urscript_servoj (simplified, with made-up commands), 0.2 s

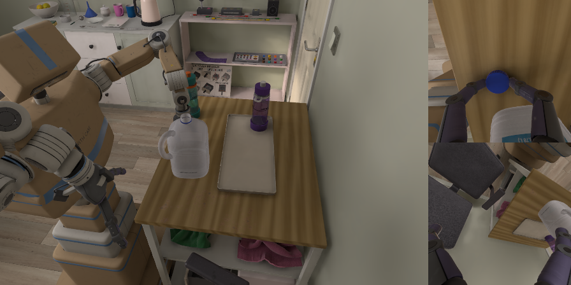R joints 156 46 -111 117 -75 35 53, 374 -254 298, 32 19 -93, -39 92 6, 126, tips 0 -101 126, 0 101 129. L joints 116 45 -125 116 -66 6 -22, 356 316 15, 0 0 -100, 100 0 0, 36, tips 0 23 145, 0 -30 146. Torso joints 394. Base. Camera 659 -613 847, -14 74 -66, 99 16 -3
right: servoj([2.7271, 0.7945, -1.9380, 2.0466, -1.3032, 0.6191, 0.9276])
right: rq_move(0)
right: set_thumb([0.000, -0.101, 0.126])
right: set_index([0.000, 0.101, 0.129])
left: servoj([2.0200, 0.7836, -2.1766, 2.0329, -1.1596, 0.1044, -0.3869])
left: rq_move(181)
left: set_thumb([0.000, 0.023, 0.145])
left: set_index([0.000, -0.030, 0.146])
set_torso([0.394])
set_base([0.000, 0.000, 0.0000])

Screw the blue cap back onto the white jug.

right: servoj([2.6874, 0.8233, -1.9291, 2.0420, -1.2568, 0.6227, 0.8968])
right: set_thumb([0.000, -0.096, 0.131])
right: set_index([0.000, 0.095, 0.133])
left: servoj([2.0638, 0.7886, -2.1558, 2.0426, -1.1953, 0.1500, -0.3550])
left: rq_move(211)
left: set_thumb([0.000, 0.003, 0.138])
left: set_index([0.000, 0.002, 0.135])
set_base([0.000, 0.000, 0.0002])
